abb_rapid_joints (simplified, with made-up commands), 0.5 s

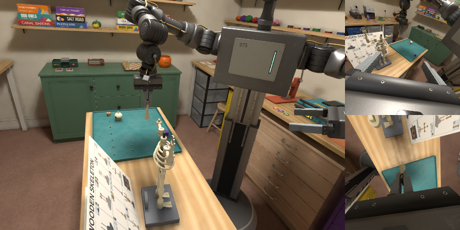R joints 118 45 -122 110 -73 15 -69, 494 -348 361, 0 0 -100, 65 -76 0, 7. L joints 86 56 -87 97 -30 52 -116, 526 183 467, -13 -95 -28, -99 13 0, 110. Torso joints 877. Base. Camera 1179 77 726, -81 -36 -45, -44 89 8
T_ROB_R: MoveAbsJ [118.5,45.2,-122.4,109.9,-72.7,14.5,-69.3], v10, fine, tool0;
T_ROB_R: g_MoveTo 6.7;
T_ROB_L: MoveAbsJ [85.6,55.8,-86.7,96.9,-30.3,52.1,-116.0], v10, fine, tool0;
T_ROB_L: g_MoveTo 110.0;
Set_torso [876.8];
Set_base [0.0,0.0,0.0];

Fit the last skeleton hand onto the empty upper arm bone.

T_ROB_R: MoveAbsJ [123.9,30.2,-122.5,95.3,-73.5,27.4,-68.9], v300, fine, tool0;
T_ROB_R: g_MoveTo 0.0;
Set_base [0.0,-0.2,0.0];
